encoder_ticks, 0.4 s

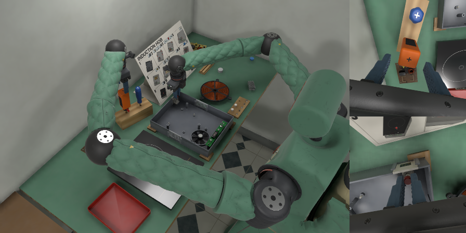R joints 86 42 -89 103 -94 89 55, 779 -161 78, 0 0 -100, 11 -99 0, 14. L joints 106 28 -100 81 -76 89 -50, 898 99 253, 0 0 -100, -98 21 0, 64. Torso joints 588. Base. Camera 1 787 1289, 42 -51 -75, -76 -64 0
3025,2529,1034,3225,980,3057,2672,14,3252,2372,908,2973,1181,3065,1475,64,588,0,0,2048

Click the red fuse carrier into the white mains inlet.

3018,2529,1031,3223,974,3050,2672,0,3252,2372,908,2973,1181,3065,1475,64,588,0,0,2048
